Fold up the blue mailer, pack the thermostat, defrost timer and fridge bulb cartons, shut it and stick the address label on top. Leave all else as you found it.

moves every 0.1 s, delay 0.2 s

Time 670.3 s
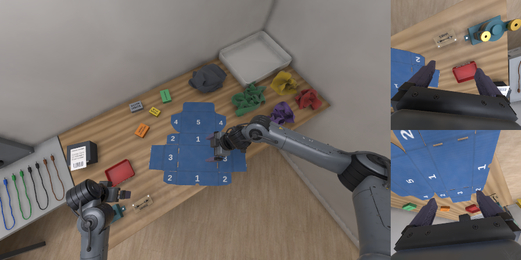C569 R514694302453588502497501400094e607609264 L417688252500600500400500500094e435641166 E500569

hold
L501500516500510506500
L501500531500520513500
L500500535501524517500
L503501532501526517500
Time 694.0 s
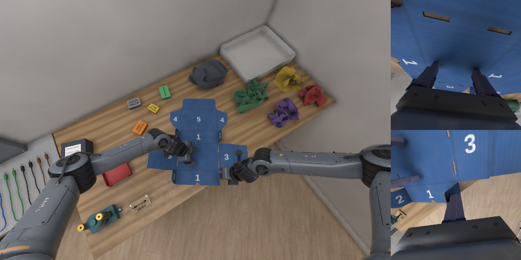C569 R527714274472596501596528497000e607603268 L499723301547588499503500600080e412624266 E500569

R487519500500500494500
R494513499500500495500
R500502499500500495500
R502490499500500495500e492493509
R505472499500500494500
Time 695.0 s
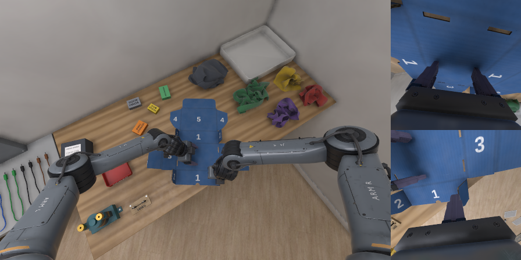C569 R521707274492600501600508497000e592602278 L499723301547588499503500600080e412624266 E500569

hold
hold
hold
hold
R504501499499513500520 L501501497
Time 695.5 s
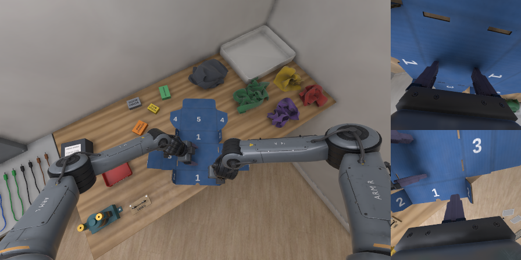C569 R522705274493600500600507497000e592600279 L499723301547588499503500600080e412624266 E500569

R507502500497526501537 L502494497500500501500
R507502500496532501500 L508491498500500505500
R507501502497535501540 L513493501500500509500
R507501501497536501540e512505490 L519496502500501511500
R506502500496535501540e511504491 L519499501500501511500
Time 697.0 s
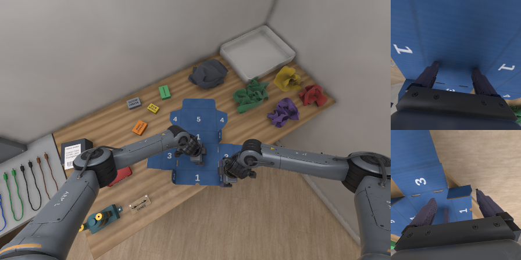C569 R530711275487599499497499400094e606610263 L509724300531595499503500600080e428623270 E500569

R501514498 L499514492
R500505499
R501497504
R501491508500500500500
R501487513
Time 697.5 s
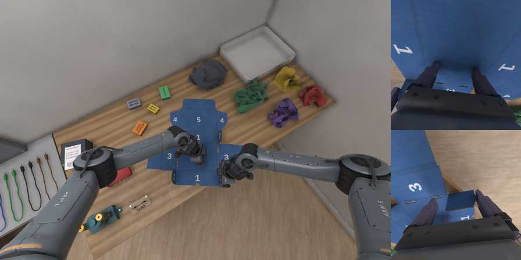C569 R530717276486599500497499400091e605612263 L509724300531595499503500600080e428624270 E500569

R501486516
R501486520
R501487523502500500494
R501490524
R502494524503501500486
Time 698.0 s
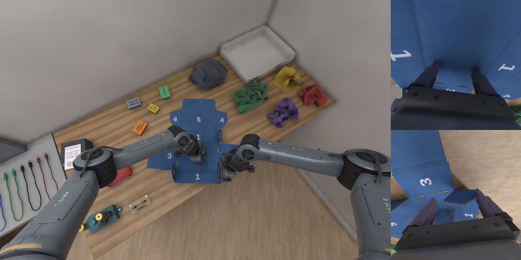C569 R530709283486599497498497400092e605608266 L509724300531595499503500600080e428623270 E500569

R502498522
R502502520503500500484
R502505518
R501507514502500499496
R501508512
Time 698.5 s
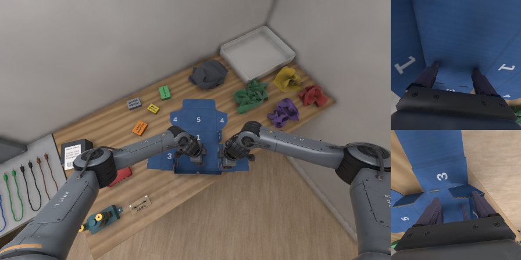C569 R531707294486599498497498400076e603606269 L509724300531595499503500600080e428624270 E500569

R501508510
R502509504
R502510500
R502510498
R502510498
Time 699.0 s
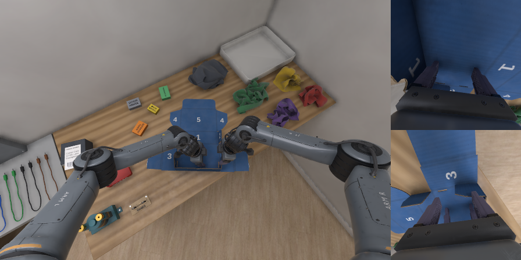C569 R530708299486599498498497400073e600607271 L508724300531595499503500600080e428624270 E500569

hold
hold
R502510497
R502510496 L500512492500500500513
L500501496
L499486500499500500500e494492506
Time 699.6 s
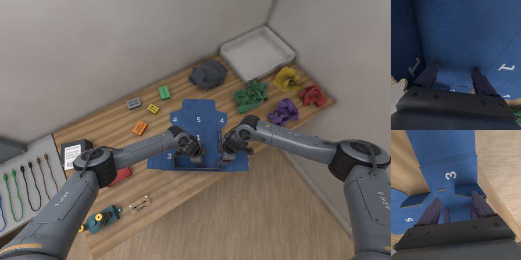C569 R530708299486599497498497400073e599607271 L508724300531595499503500600080e428624270 E500569

Re501501499 L494464502497500499500e485483511
L489450502495500499500e478479512
L488456493
L491467484
L494482473
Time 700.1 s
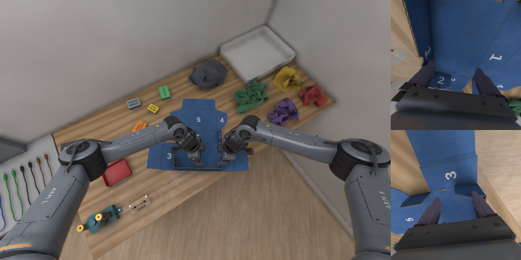C569 R530708299486599497497497400073e600606271 L505706300531595495503505600093e419616274 E500569

L498498467
L504519473
L507534486499500500496
L509539496
L509536502500500500491
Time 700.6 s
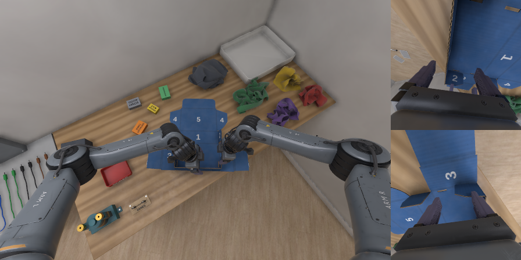C569 R530708299486599497497497400072e600606271 L505709288531595494503505600093e416620270 E500569

L506529505
L503520506500500500494
L501513505
L500509503
L499507500
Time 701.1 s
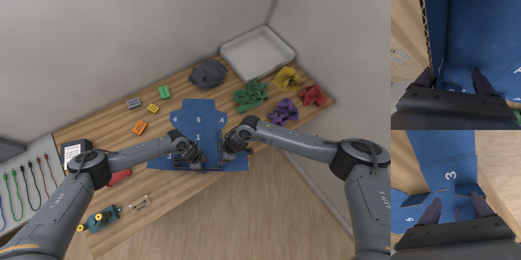C569 R530708299486599497497497400072e600606271 L508722291531595494503506600080e424625268 E500569

R502508497503500499522 L499508500
R502497497 L499511500
R502486501 L499513500
R501486515
R501494533
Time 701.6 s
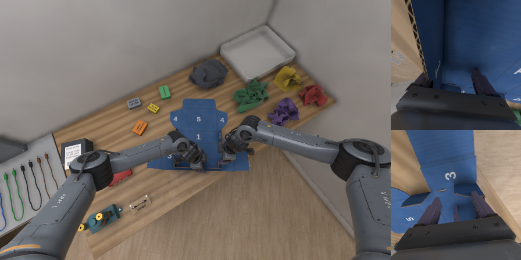C569 R531706299486599499497499400072e601605271 L509723291532595496503503600079e424625268 E500569

R501504551
R503507562
R502505545
R501502520
hold
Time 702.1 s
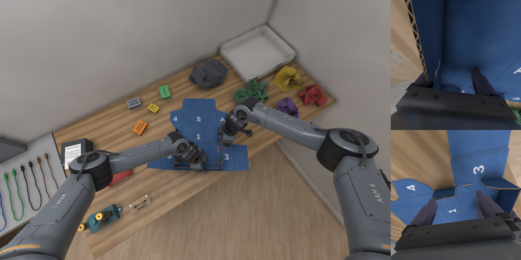C569 R531706323486599500497499400094e589603278 L509723291531595497503502600079e424625268 E500569

hold
hold
hold
R501514500
R501526500e488509500
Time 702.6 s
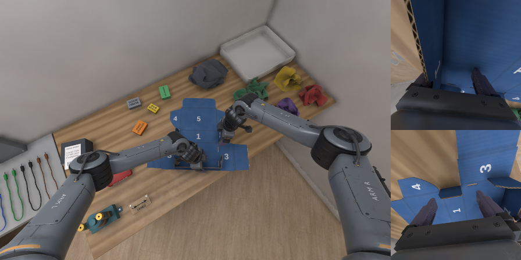C569 R531707324486599500497500400094e588603279 L509723292531595497503502600079e424625268 E500569

R500524499
R501515500500500500496
R501511498
R500505497
R501498493
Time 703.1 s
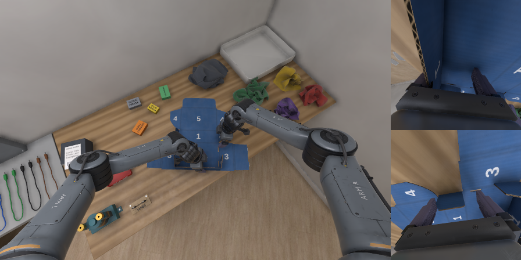C569 R532716325486599500497500400094e583607278 L509723292531595497503502600079e424625268 E500569

R501492488
R501489483
R501489480
R500489477
R500490474498500500495
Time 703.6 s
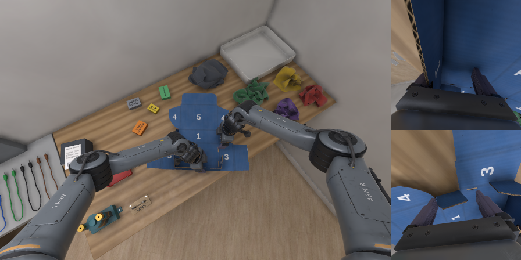C569 R531711321486599502497502400092e589606277 L509723292531595497503502600079e424625268 E500569

R500493473
R501497473497499500490
R501500474
R501504476497500500496
R501506478
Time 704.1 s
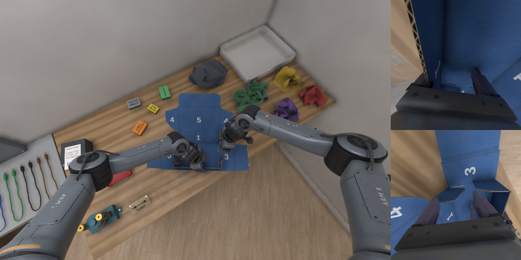C569 R531706311486599503497502400079e597604274 L509723292531595497503502600079e424625268 E500569

R502507479497500499496
R501508481
R501509484
R502510489
R502512491
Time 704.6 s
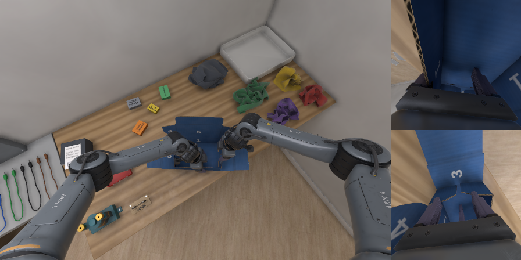C569 R531707303486599502497502400071e600606271 L509723292531595497503502600079e424625268 E500569

R502512491
R502512491
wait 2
R502512492
R502512493 L498510497496500500509
L498503495
L498492492e499494505
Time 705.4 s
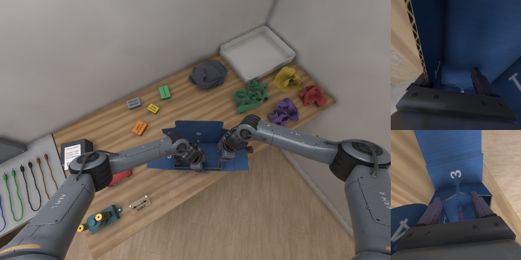C569 R531708303486599502497502400070e600606271 L509723292532595497502502600079e424625268 E500569

L497473493
L497457497
L494455498
L488461498500503501479
L464476501504514505500
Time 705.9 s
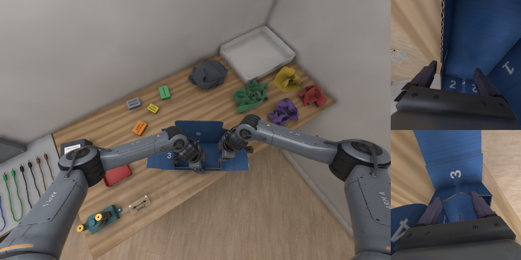C569 R530708302486599502497501400071e600606271 L507710290532595495502505600088e420621270 E500569

L439491504507526510465
L425498505508528511500
L424500505507526509467e457475495
L424503506506528508500e458475492
L428506509505532507481
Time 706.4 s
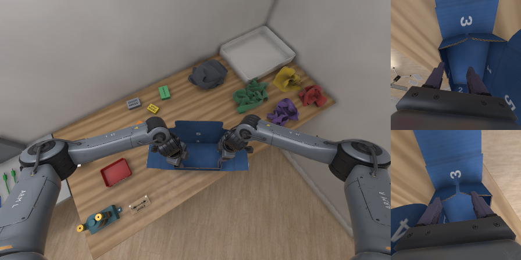C569 R531708302486599502497501400071e600606271 L476701293515599497542496591040e399608272 E500569

L434513510504535505500
L439520511503536505487
L448525511502536505500
L458527510502535504493
L471525507502531503500
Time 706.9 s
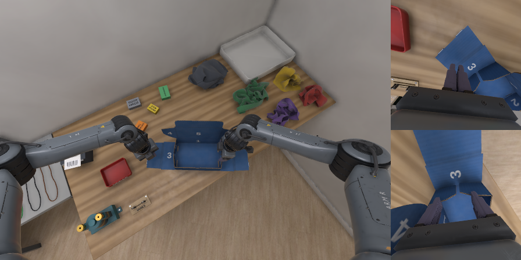C569 R531708302486599502497501400071e600606271 L441709300504600498589498546007e386600267 E500569

L481521504501525502500
L489519502501519501500e507502505
L493518501500515501500
L496514500500511500500
L498509498500506500500
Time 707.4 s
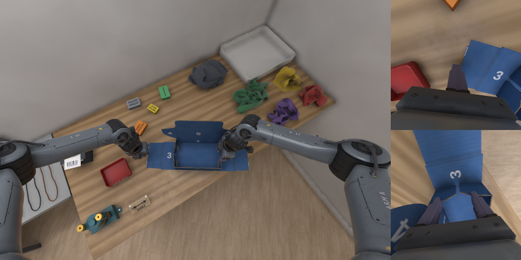C569 R531708302486599502497501400071e600606271 L431720303500600499600500503000e388601268 E500569

L499504498500503500500
hold
L499501498
hold
hold
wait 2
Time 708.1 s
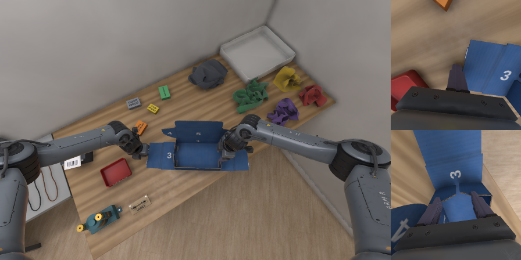C569 R531708302486599502497501400071e600606271 L430723303500600500600500497000e389602269 E500569

L500501497
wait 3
L500505498
L501508498
L502507498
L503505498
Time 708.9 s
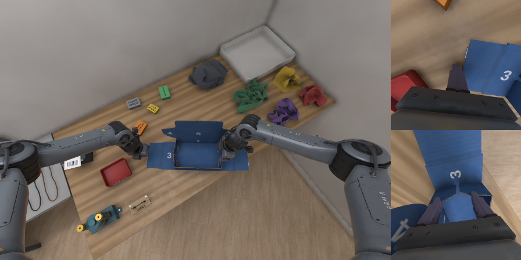C569 R531708302486599502497501400071e600606271 L431723303500600500600500497000e389602269 E500569

L504503497
L507502497
L509502497
L508502497
L506500497
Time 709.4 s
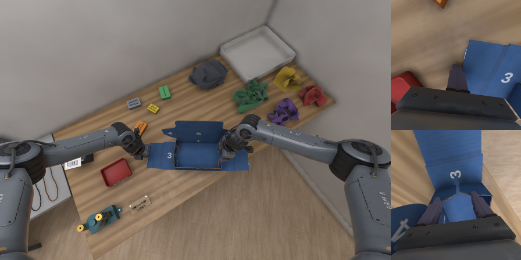C569 R531708302486599502497501400071e600606271 L432725303499600500600501497000e392604269 E500569

L506498497500500498500
L507495497499500491500
L507493498499500484500
L508492498499501480500
L509491498500501480500
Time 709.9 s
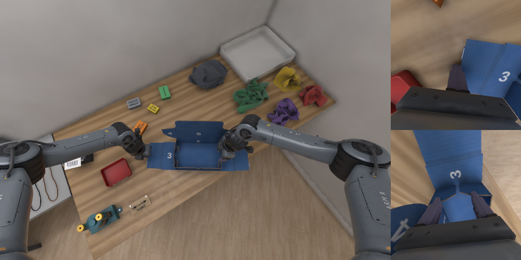C569 R531708302486599502497501400070e600606271 L433724303503600499600497498000e390603268 E500569

L509491498500500480500
L511491498499500480500
L511491498499500480500
L513491498500500480500
L515492498500500480500
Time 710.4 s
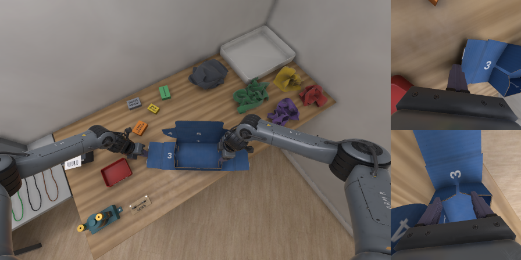C569 R531708302486599502497501400070e600606271 L434719303537593498593463498000e379601260 E500569

L518491498500501481500
L522489498501501485500
L525489498502500490514
L521488497505500495500
L520486498508500498536
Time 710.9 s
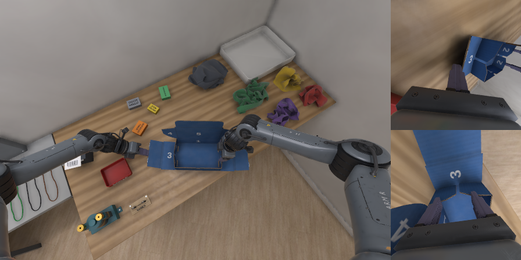C569 R531708302486599502497501400071e600606271 L441714303565576498576435497000e377603255 E500569

L524486497510500499500
L529487497511500499540
L539490496511500501539e502502501
L547493495510500504500
L544498495508499507500
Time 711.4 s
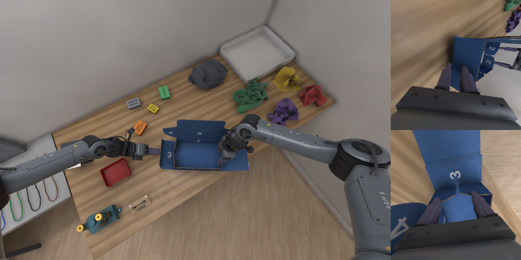C569 R531708302486599501497500400073e600606271 L454706303568572510573433487032e373603251 E500569

L534504497506497510500
L525509499505496513500
L518513501505495516500
L513518503505494516500
L509518505505494516500
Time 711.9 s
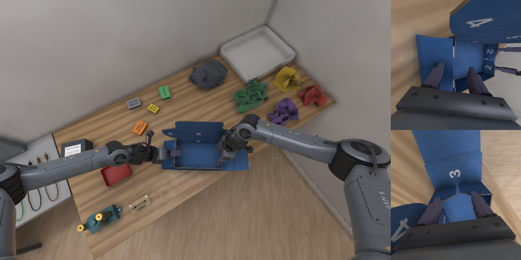C569 R530708302486599501497501400070e600606271 L474706302552582525585451482056e382608258 E500569

L503517507505494517500
L501516508505493517500
L501516507504493517500
L500515505503493517474
L497512503502493515500
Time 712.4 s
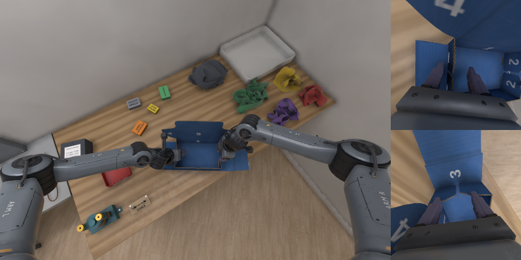C569 R530708302486599501497501400070e600606271 L478715306521590537598482489056e397616265 E500569

L493509500501494513460
L490507499500495510460
L490505498500497507460
L492503498500499504462
L496502498
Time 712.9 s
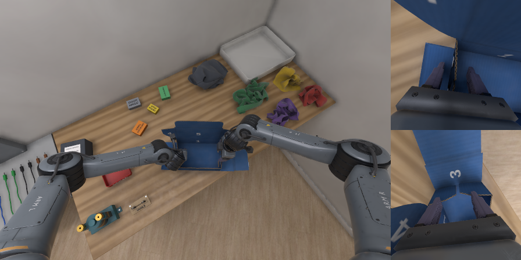C569 R530708302486599502497501400071e600606271 L475720308495591540600506500040e408621266 E500569

L497503498
L497505498500500499482
hold
hold
hold
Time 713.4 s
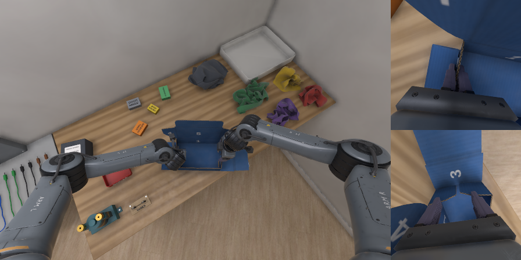C569 R530708302486599502497502400071e600607271 L473719308492591541600508501007e408621266 E500569

hold
hold
L500501498500500500500
hold
hold
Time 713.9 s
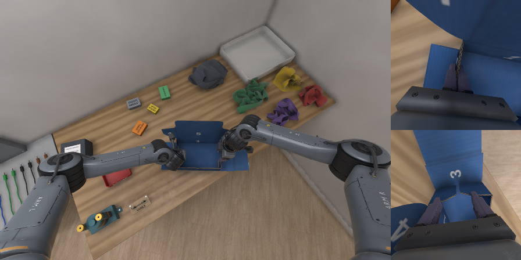C569 R530708302486599502497502400071e600606271 L474719308494591541600506501007e407621266 E500569

L499501498
L499501498500500501513
hold
hold
hold
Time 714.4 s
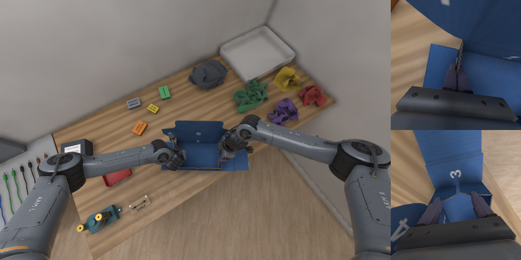C569 R530708302486599502497502400071e600606271 L474719308494591541600506501007e407621266 E500569

L499501498
hold
L499495495499500501500
L500481488
L498467483
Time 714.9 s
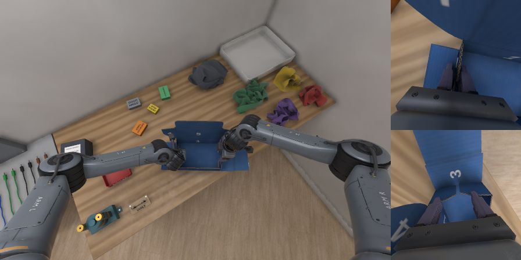C569 R530708302486599502497501400071e600606271 L473718307493591541600507501020e407621266 E500569

L493458480499501499500
L482460484496502496500
L462475493492503493500
L447492499488503492490
L443503502483501495500
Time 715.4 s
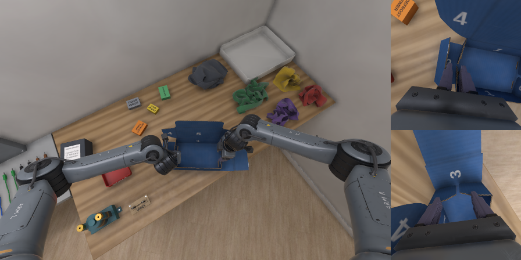C569 R530708302486599502497501400071e600606271 L468700300498593537600503498020e398619262 E500569

L453514503481500499480
L472530502482500500500
L489539500485500500500
L498536499490500501500
L500524499494500501500
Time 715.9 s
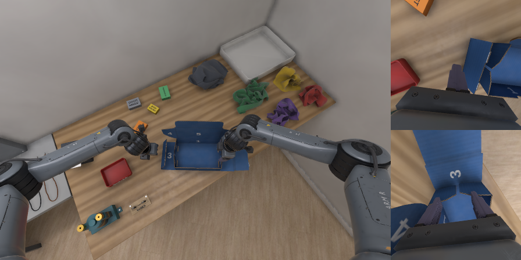C569 R530708302486599502497501400071e600606271 L445711302504600505600496497000e387612259 E500569

L499511499
hold
L499501498
hold
L501504498
L504510498500500501500
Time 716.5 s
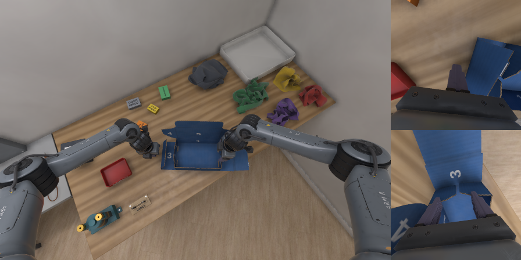C569 R530708302486599502497501400071e600606271 L445717302503600499600497497000e391614261 E500569

L507515497500500502500
L508517497500500503500
L508515498
L509510499
L508505498500500499500
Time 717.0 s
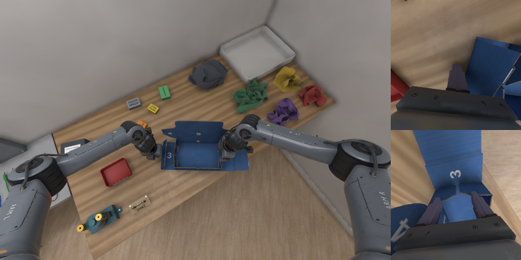C569 R530708302486599502497501400071e600606271 L448723302500600499600500497000e397618263 E500569

L507502498500500497500
L504500498500500493500
L503498497500500489500
L504496497499500486500
L505494497499500484500
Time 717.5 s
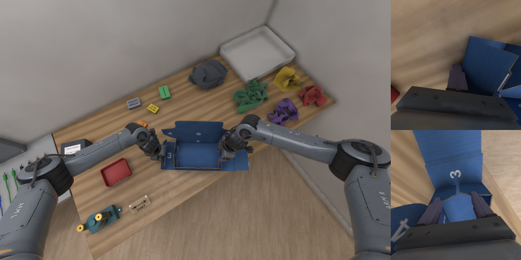C569 R530708302486599502497501400071e600606271 L452725302508600500600492497000e396619261 E500569

L506490498500500483500
L507487498502501484500
L510486498504501485500
L513486498504500486500
L515488497505501487500
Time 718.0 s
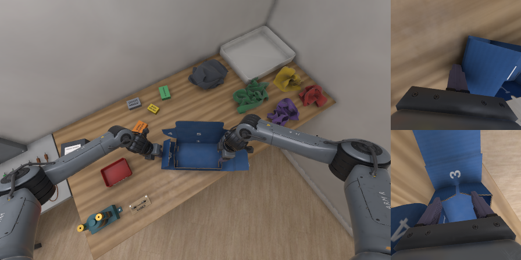C569 R531708302486599501497501400072e600606271 L454720302536593501593464496000e385617253 E500569

L518490497506501489500
L518493497506501491500
L518494497506501493500
L517495497506501494500
L517497497505501494500
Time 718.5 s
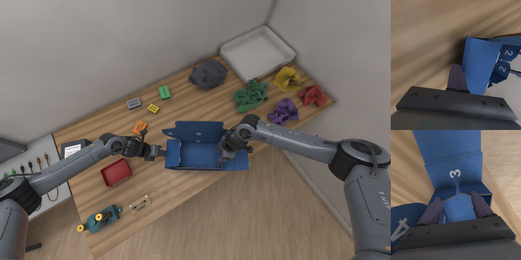C569 R530708302486599501497501400071e600606271 L462714302554583509584447491000e381617247 E500569

L511499497504501495500
L499500497502502495500
L484502497500502495500
L474504499499501494500
L474504499499501495500
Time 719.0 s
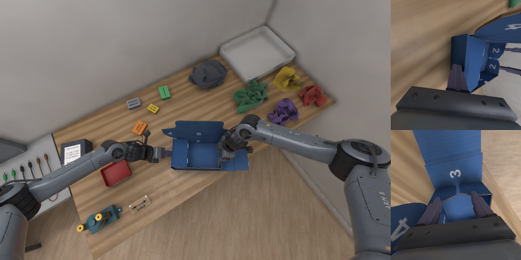C569 R530708302486599501497501400071e600606271 L466712302563577514578439485000e379618244 E500569

L484502499500501497500
L495501499
hold
hold
hold
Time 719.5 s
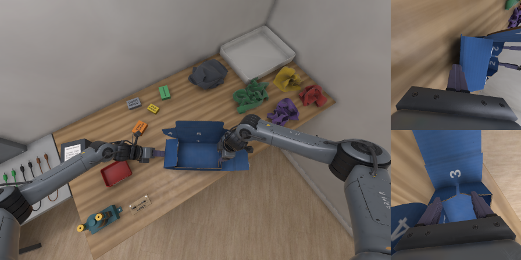C569 R530708302486599502497501400071e600606271 L458713302568573513574434484000e377616243 E500569

hold
L501501499
hold
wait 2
L492496498500500498524
L486492498500500497540
